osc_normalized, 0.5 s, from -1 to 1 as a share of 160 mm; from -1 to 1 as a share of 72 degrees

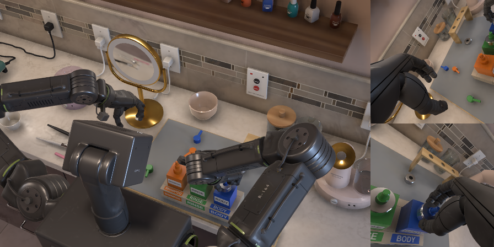R 425 -68 994, 0 0 -100, 93 -37 0, 28, tips 14 19 104, 20 59 105, 5 59 105, -8 36 47, -18 35 43. L 424 220 1129, 0 0 -100, -86 50 0, 44, tips 13 -11 105, 20 -67 106, 5 -67 105, -8 -34 56, -18 -33 49. Base. Camera -331 -415 2192, 57 34 -75, 46 -89 -6

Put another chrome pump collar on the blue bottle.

[0.002, 0.004, -0.003, -0.001, 0.002, 0.400, 0.13, -0.001, -0.109, 0.022, 0.008, 0.070, 0.011, 0.000, 0.071, 0.016, 0.000, 0.000, 0.000, 0.000, 0.000, 0.000, 0.000, 0.002, 0.000, 0.000, 0.000, 0.000, -0.10, 0.000, 0.000, 0.000, 0.000, 0.000, 0.000, 0.000, 0.000, 0.000, 0.000, 0.000, 0.000, 0.000, 0.000, 0.000, 0.000, 0.000, 0.000]
